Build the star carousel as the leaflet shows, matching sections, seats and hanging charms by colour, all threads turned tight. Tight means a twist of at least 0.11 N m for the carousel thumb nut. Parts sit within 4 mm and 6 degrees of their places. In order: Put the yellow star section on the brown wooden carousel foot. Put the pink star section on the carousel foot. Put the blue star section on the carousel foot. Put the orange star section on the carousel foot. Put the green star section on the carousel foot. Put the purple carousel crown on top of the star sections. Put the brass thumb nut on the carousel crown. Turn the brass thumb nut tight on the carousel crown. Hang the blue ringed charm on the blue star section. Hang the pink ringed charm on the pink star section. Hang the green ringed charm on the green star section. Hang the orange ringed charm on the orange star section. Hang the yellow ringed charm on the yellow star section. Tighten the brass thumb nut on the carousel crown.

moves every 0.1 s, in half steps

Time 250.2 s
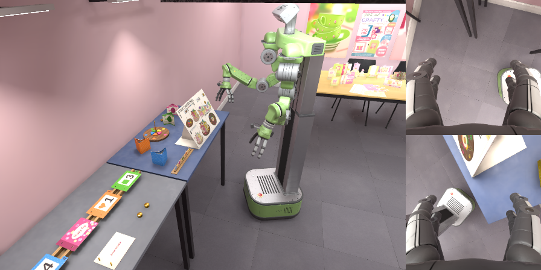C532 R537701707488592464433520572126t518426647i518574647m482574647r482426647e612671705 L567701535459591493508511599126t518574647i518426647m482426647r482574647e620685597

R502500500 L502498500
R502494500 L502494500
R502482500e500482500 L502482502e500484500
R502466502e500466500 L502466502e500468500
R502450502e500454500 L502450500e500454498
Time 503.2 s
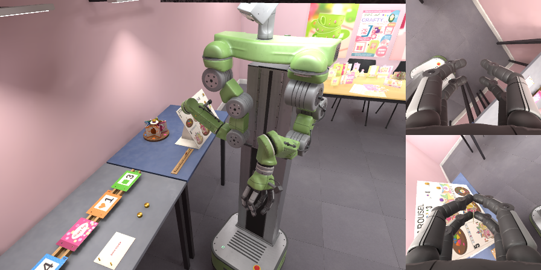C532 R502674597539556573552553433000t518493646i518506646m482507646r482493646e539665512 L542676404482594472413472461024t519520647i518480646m482480646r482520646e598652473

hold
B500499499
B500498499
B499497499
B497495498
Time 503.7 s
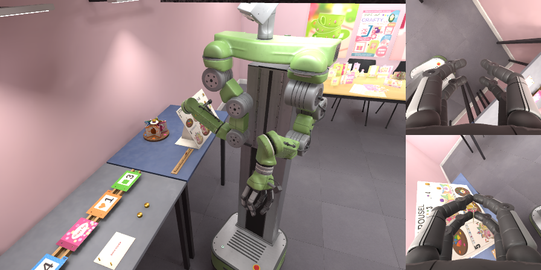C532 R502674597539556573551553433000t518493646i518506646m482507646r482493646e539665513 L541676405482594473412472461024t519520647i518480646m482480646r482520646e598652473

B496494497
B496493497
B496492497
B495491496
B495491496
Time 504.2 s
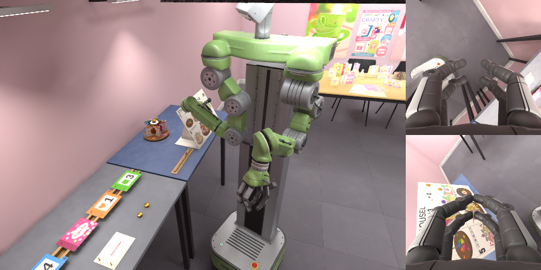C532 R502674603540556573550553432000t518493646i518506646m482507646r482493646e537665517 L538676410481594473412472462024t519520647i518480646m482480646r482520646e596652477

B495491496
B495491496
B495491496
B495491496
B496492496
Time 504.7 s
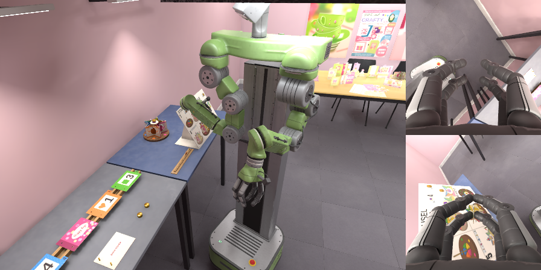C532 R501674609541556572549553431000t518493646i518506646m482507646r482493646e535665522 L534676415481594473411472463024t519520647i518480646m482480646r482520646e593652482

B496493497
B497494498
B497495498
B498496498
hold
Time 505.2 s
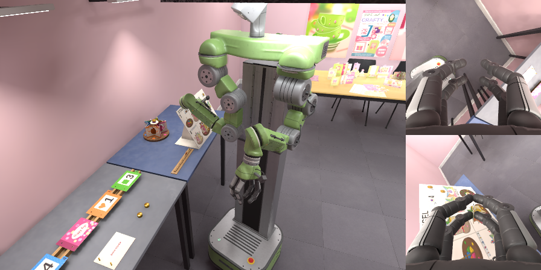C532 R500674612541556572549553431000t518493646i518506646m482507646r482493646e534665526 L532676418481594473411472464024t519520647i518480646m482480646r482520646e591652484

hold
B500499500
B499497499
B498496498
B497495497
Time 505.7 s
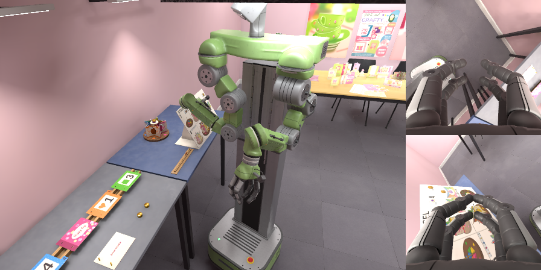C532 R500673613542556572549553431000t518493646i518506646m482507646r482493646e533665527 L531676419481594474411472464024t519520647i518480646m482480646r482520646e590652485

B496493497
B495492497
B495491496
R500500502 B495491496
B495490496
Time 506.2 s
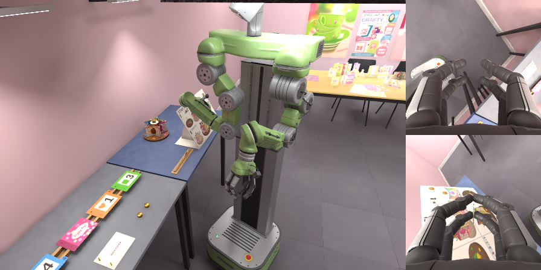C532 R499674619543556571548553430000t518493646i518506646m482507646r482493646e532665531 L528676424480594474411472465024t519520647i518480646m482480646r482520646e588652489

B495491496
B495491496
B495492496
B496492497
B496493497
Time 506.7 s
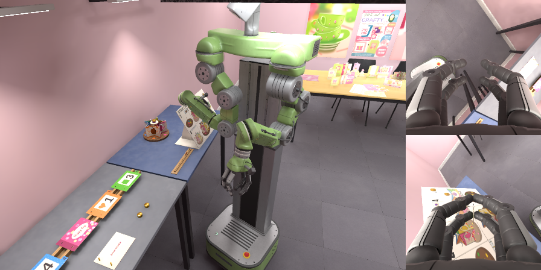C532 R499674624544556571547553429000t518493646i518506646m482507646r482493646e530665537 L525676429480594474410472467024t519520647i518480646m482480646r482520646e586652494

B497494497
B497495497
B498496499
hold
B500499500
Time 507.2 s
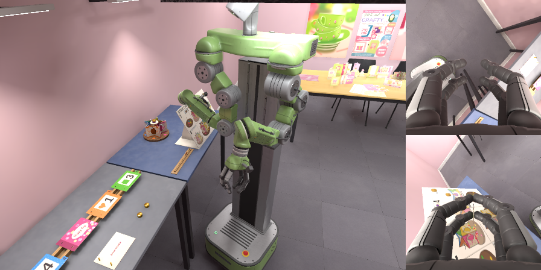C532 R498674627544556570547553429000t518493646i518506646m482507646r482493646e529665539 L524676432480594474410472467024t519520647i518480646m482480646r482520646e585652496

B500499499
B499498498
B498496498
B497494498
B496493497
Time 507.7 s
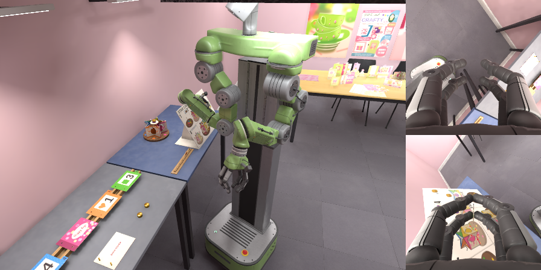C532 R498673628544556570546553429000t518493646i518506646m482507646r482493646e528665541 L522676433480594474410472468024t519520647i518480646m482480646r482520646e584652497

B495492496
B495491496
B495491496
Ri500497499 B495491496
B495491496
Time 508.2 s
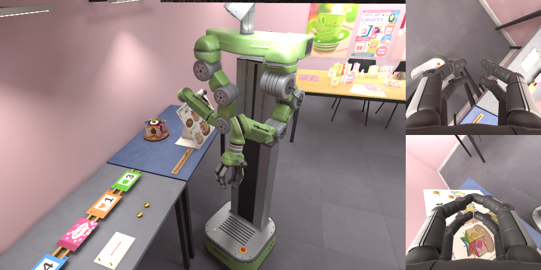C532 R498674635545556569545553428000t518493646i518506646m482507646r482493646e527665546 L519676439479594474409472469024t519520647i518480646m482480646r482520646e582652502

B495491496
B495491496
B495491496
B496492497
B497494498
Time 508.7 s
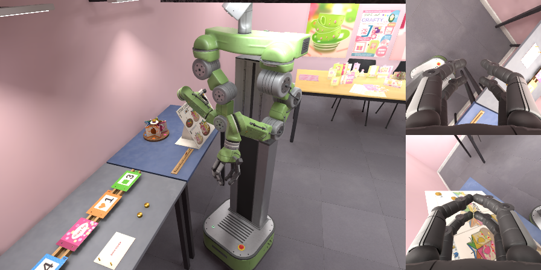C532 R497674640546556569544553427000t518493646i518507646m482507646r482493646e525665552 L516676445479594475409472470024t519520647i518480646m482480646r482520646e579652506

B497495498
hold
B499498499
hold
B499498499
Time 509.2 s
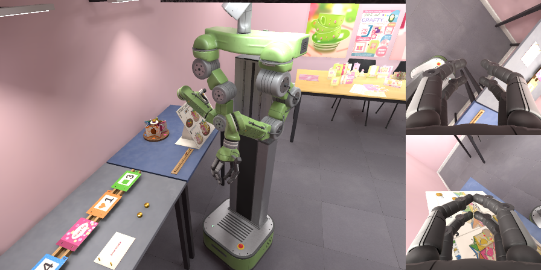C532 R497674642547556569544553427000t518493646i518507646m482507646r482493646e524665553 L515676446479594475409472471024t519520647i518480646m482480646r482520646e579652508

B498497498
B497495498
B497494497
B496492497
B495491496
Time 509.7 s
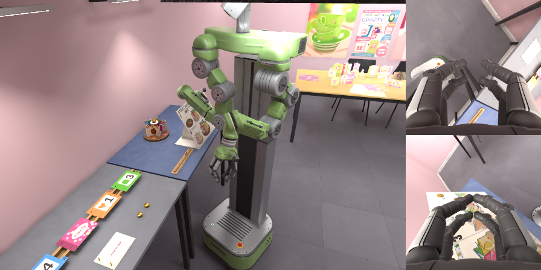C532 R497674645547556568543553427000t518493646i518507646m482507646r482493646e523665556 L513676449479594475408472471024t519520647i518480646m482480646r482520646e577652511

B495491496
B495491496
B496492497
B496492497
B497494497
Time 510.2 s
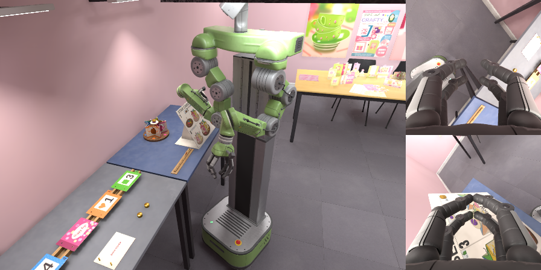C532 R497674651548556568542553426000t518493646i518507646m482507646r482493646e522665561 L510676455478594475408472473024t519520647i518480646m482480646r482520646e575652515

B497495497
B498497499
hold
hold
hold
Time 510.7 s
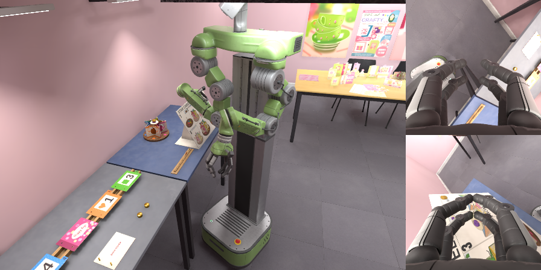C532 R497674652548556567542553426000t518493646i518507646m482507646r482493646e522665563 L510676456478594475408472473024t519520647i518480646m482480646r482520646e575652517

R484464528508518522500
R465432557517536542500
R445424571521546552500
R431440569519548554500
R417454563515548556500
